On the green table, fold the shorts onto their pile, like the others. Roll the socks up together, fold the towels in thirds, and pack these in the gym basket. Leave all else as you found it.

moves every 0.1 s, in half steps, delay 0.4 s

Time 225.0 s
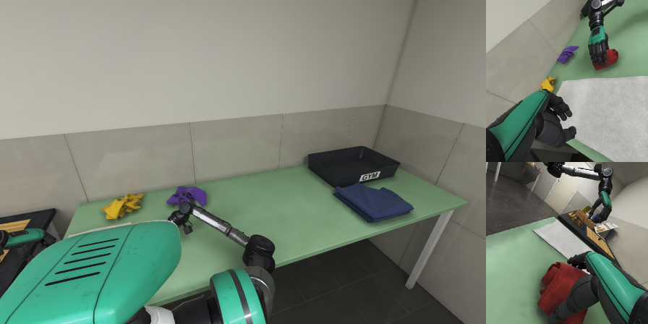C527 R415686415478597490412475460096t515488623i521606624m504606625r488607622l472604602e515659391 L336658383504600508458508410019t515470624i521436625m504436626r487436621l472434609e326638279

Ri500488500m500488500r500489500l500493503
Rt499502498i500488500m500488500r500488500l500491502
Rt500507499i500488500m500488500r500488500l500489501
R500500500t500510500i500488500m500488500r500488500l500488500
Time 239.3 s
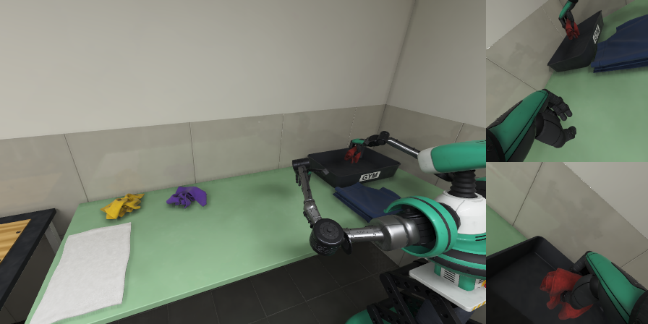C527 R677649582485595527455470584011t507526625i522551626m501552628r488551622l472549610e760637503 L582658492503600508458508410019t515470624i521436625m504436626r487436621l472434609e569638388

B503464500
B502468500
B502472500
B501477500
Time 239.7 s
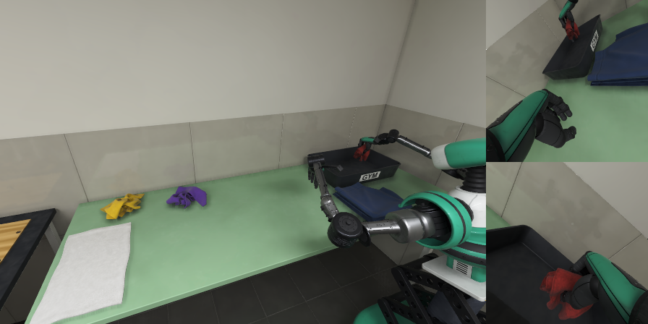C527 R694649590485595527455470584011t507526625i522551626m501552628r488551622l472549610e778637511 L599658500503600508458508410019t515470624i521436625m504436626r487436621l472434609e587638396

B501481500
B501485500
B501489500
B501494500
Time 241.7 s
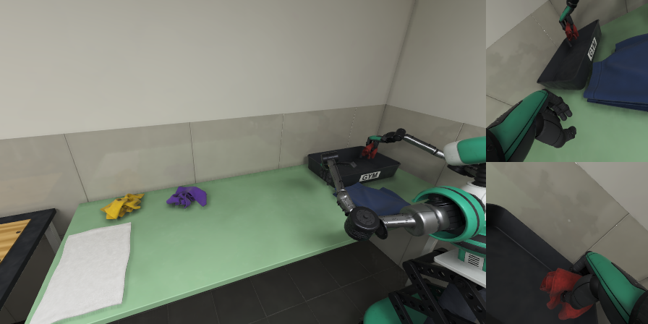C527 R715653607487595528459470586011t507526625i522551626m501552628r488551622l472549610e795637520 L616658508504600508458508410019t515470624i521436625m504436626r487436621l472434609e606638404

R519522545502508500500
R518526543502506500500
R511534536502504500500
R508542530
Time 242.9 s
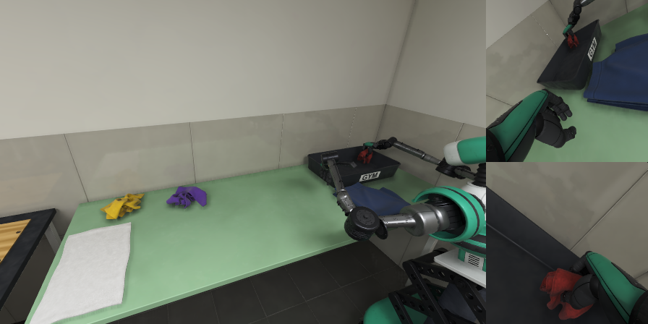C527 R723674628489595529467470589011t506526625i522550626m501552627r488551622l472549610e780641521 L616658508504600508458508410019t515470624i521436625m504436626r487436621l472434609e606638404

R511526469502500502500
R507516479
R504508490
hold
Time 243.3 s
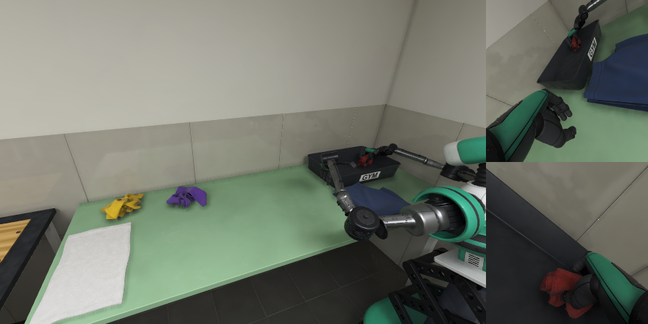C527 R725683624488594532467466588011t506526625i522550626m501552628r488551622l472549610e787647520 L616658508504600508458509410019t515470624i521436625m504436626r487436621l472434609e606638404

hold
hold
R500506500
hold
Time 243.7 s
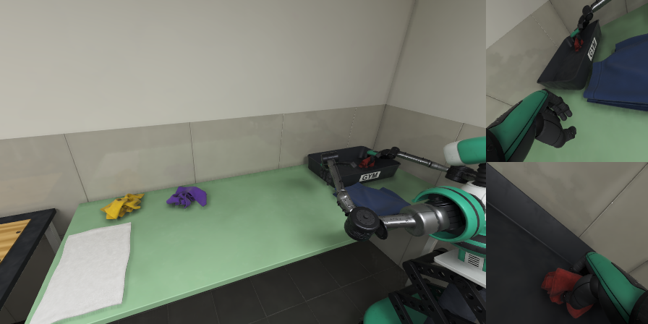C527 R726685620488594533467465588011t506526625i522550626m501553628r488551622l472549610e794650518 L616658508504600508458509410019t515470624i521436625m504436626r487436621l472434609e606638404

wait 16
R500500500500500500500
hold
hold
hold
R500500500500500500500
hold
hold
hold
hold
R500506500496502499500t512544484i497482491m504487493r500498499l499503501
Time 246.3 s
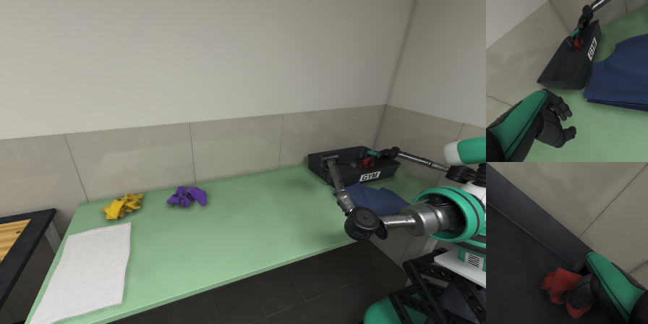C527 R726684620488594533467465587011t506526625i522550626m501553628r488551622l472549610e794650518 L616658508504600508458509410019t515470624i521436625m504436626r487436621l472434609e606638404

R500508502494502499500t509518498i500506502m502508501r499512502l495517503
Rt508481502i500532504m500536501r499540502l496540499
Rt508467499i499546499m500545497r499542500l501544494
R500502502498500500500t506460496i498542496m502538495r502531497l503527494
R500498500496500499500t502478496m502519496r502513497l502512496
R500496500t500490497i499509497m500505498r501508498l502507497
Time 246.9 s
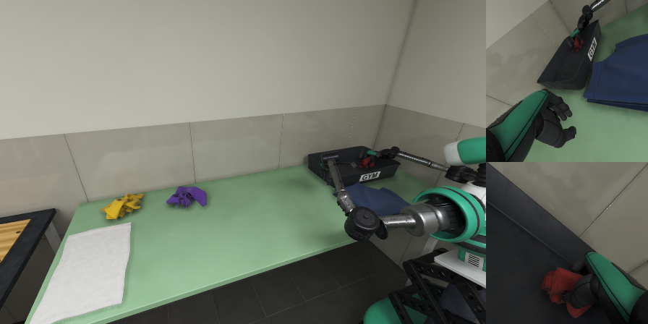C527 R726685620488594531467467588013t507527626i523554627m504557628r487556624l470555611e793650518 L616658508504600508458509410019t515470624i521436625m504436626r487436621l472434609e606638404

Rt500497499m500499500r500504499
R500496500498500498500t499501500
Rt500502501
R500496500498500500500t500503501
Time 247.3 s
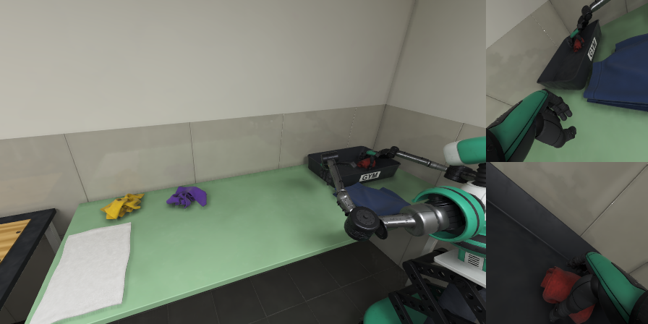C527 R726686620489595529467469589096t516491624i521601626m504603625r488599623l470597606e793649519 L616658508504600508458508410019t515470624i521436625m504436626r487436621l472434609e606638404

R500496500498500500500
R500496500498500500500
R500498500
R502498500498500500500
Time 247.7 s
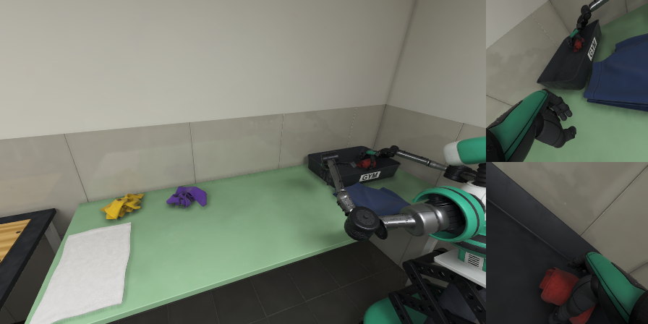C527 R726685621490595528467470589096t515490623i520599626m504602625r488602622l472601604e792649519 L616658508504600508458508410019t515470624i521436625m504436626r487436621l472434609e606638404

hold
R500498500496500499500
R500498500
R500496500498500498500
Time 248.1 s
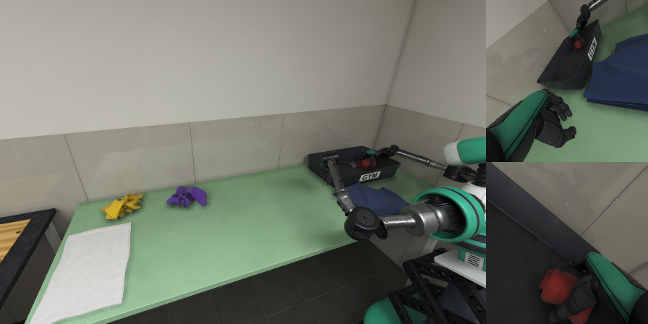C527 R726685621490596527467471590094t515491624i520599626m504602625r488602622l472601604e791648519 L616658508504600508458509410019t515470624i521436625m504436626r487436621l472434609e606638404

R500496500498500498500
hold
R500496500498500500500
hold
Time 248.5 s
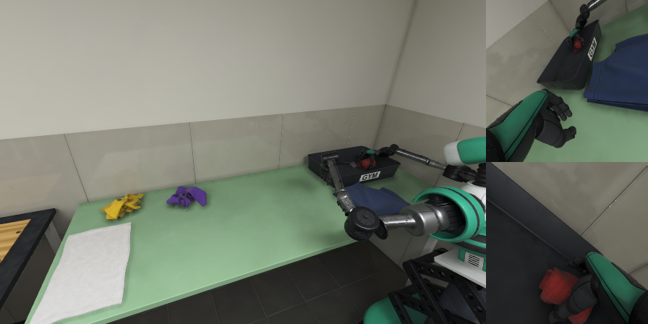C527 R726684621490596525467473590094t515491624i520599626m504602625r488602622l472601604e790648519 L616658508504600508458508410019t515470624i521436625m504436626r487436621l472434609e606638404

R500496500498500500500
hold
R500494500498500500500
R500482498
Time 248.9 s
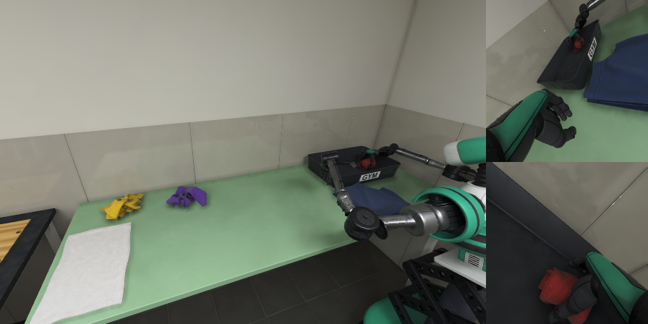C527 R726684621491597524466475591094t515491624i520599626m504602625r488602622l472601604e789647520 L616658508504600508458508410019t515470624i521436625m504436626r487436621l472434609e606638404

R500462498
R501440496
R501422492
R498416484
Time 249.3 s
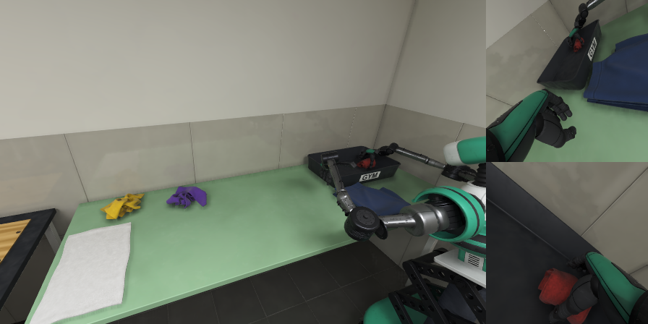C527 R726683621491597523466476591094t515491624i520599626m504602625r488602622l472601604e789647520 L616658508504600508458508410019t515470624i521436625m504436626r487436621l472434609e606638404

R494420473
R488430458498496498500e522474499
R484438445498490498500e531476497
R480452434500488500500
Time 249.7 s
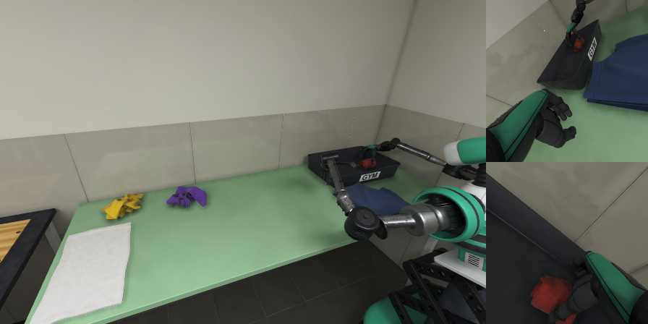C527 R726673620491597523466476591094t515491624i520599626m504602625r488602622l472601604e790643520 L616658508504600508458508410019t515470624i521436625m504436626r487436621l472434609e606638404

R477460428500488500500
R477466426498488500500
R479466428498488500500
R482474445498490500500
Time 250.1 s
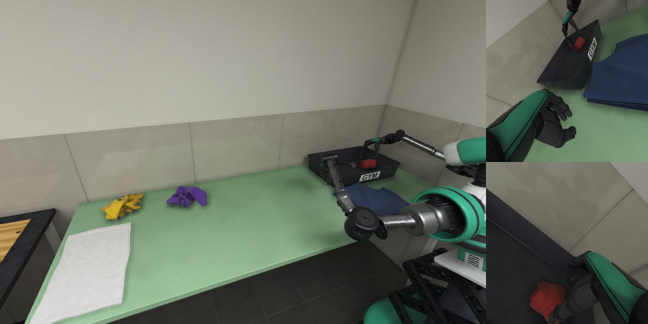C527 R724658612491597522464476590094t515491624i520599626m504602625r488603622l472601604e794638520 L616658508504600508458508410019t515470624i521436625m504436626r487436621l472434609e606638404

R489484464
hold
R499498496
hold
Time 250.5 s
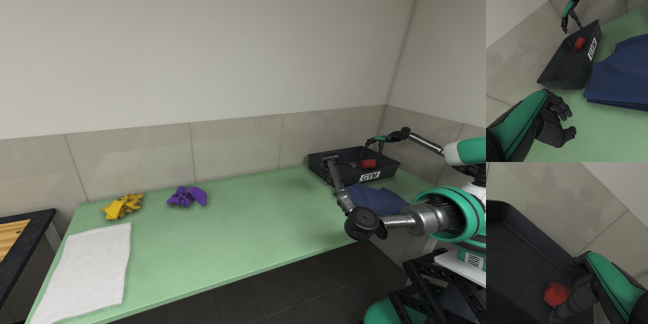C527 R719650598489597522456476587094t515491624i520599626m504602625r488603622l472601604e800637519 L616658508504600508458509410019t515470624i521436625m504436626r487436621l472434609e606638404

hold
hold
R498500490t500506500i501500499m500494500r500495500l500496502 L515498510500494500500t500506500i500494501m500494500r500494500l500494500
R495502477498500500500t500512500i501495499m500488500r500490500l500491504 L533496525500486500500t500508500i500491501m500491500r500491500l500492500
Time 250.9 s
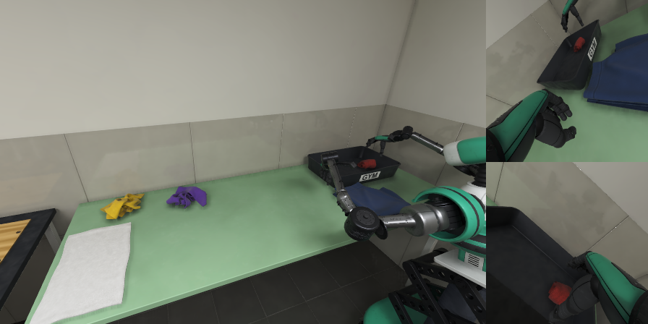C527 R717648593489597521454477586094t515491624i520599626m504602625r488603622l472601604e801636519 L616658508504600508458508410019t515470624i521436625m504436626r487436621l472434609e606638404

R492504462496502497500t500512500i500495499m500488500r500489500l500491504 L554492541500476500500t500507500i500493500r500493500l500493500
R491506452492504497500t499511500i500495498m500488500r500489500l500492503 L567490553500468500500
R488506446492504497500t499512500i500493499m500488500r500489500l500491502 L574490558502464500500
R488508446492502497500t500513500i500490500m500488500r500489500l500487501 L574490558502464500500
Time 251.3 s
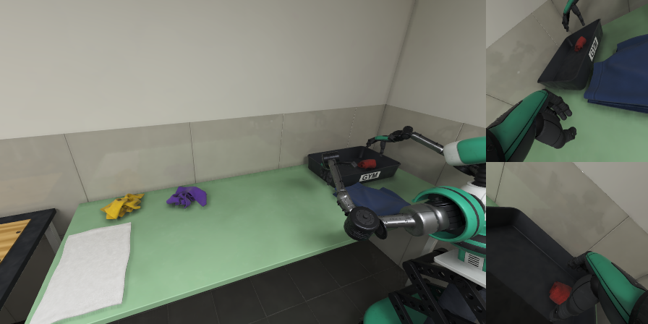C527 R717648592489597521454477586087t516496625i521596627m504599625r488599622l472599605e801636519 L617658509504600508461508408026t515473624i521433625m504433626r487432621l472430610e606638405

R488506448492502497500t500511500i500488500m500488500r500488500l500488500e502494500 L576488558502466500500
R488506448492502497500t500508500i500488500m500495500r500495500l500492499 L576490558500466500500
R488506448492504497500t500502500i500495500m500496500r500495500 L576490560500464500500
R486506445492502497500t500502500i500495500r500497500l500499500 L576490560502464500500e534496596
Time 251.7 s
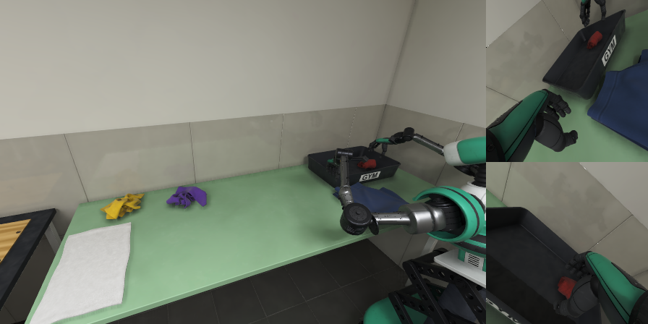C527 R715650582491598517456481588058t515511625i521588625m504582625r488584622l472586610e802637519 L631656519502600508482508402036t515478624i521428625m504427626r487427621l472425610e606642415

R486506445492502497500t501506499i500496500m500497500 L576490558502464500500
R488504448494502497500t500501500i500498500m499500500 L571490553502466500500
R492504460494502497500i500499500 L554494541500474500500
R495502477496502497500 L534496526500484502500
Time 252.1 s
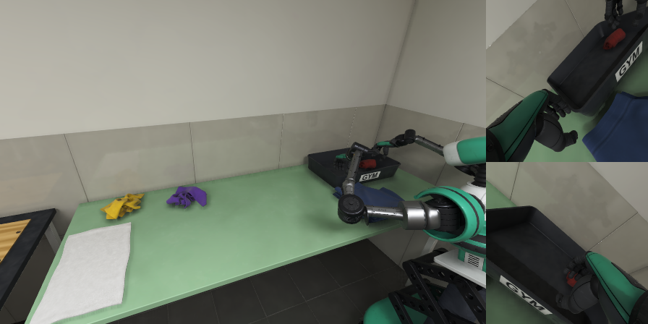C527 R712651571494599512458486589039t515520625i521576626m505573625r488575622l472575609e802636519 L646654532500600508506508401036t515478624i521428625m504427626r487427621l472425609e610645433

R498500490 L514498512
L504498503
R498498498
hold
